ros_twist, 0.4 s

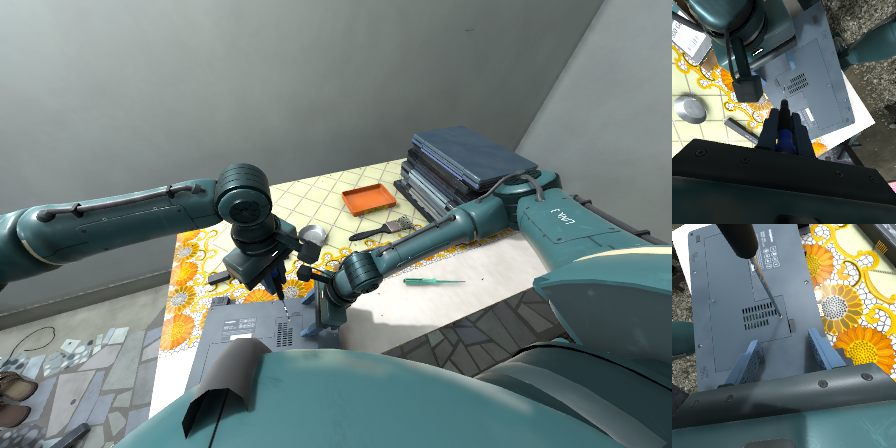R 342 -41 39, 15 56 -82, 97 -25 1, 66. L 357 1 191, 0 0 -100, -57 82 0, 17. Base. Head -20 45. Camera 105 -28 573, 67 -24 -71, -34 -94 0

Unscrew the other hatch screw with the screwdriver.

right_twist: {linear: {x: 0.000, y: 0.000, z: 0.000}, angular: {x: 0.00, y: 0.00, z: 0.00}}
right_gripper: {position: 0.066}
left_twist: {linear: {x: -0.008, y: 0.002, z: 0.000}, angular: {x: -0.01, y: -0.01, z: 2.23}}
left_gripper: {position: 0.000}
cmd_vel: {linear: {x: 0.000, y: 0.000}, angular: {z: 0.000}}
head: {pan: 0.00, tilt: 0.00}
